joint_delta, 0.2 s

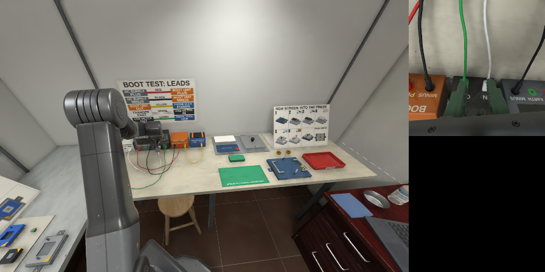R joints 45 48 75 3 33 -7, 481 -503 72, 31 -27 -91, 65 76 0, 28. Torso joints 460. Base. Camera -123 -77 666, 42 -68 -60, -85 -53 0

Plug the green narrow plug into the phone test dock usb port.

R480461549555499389500 B500500500
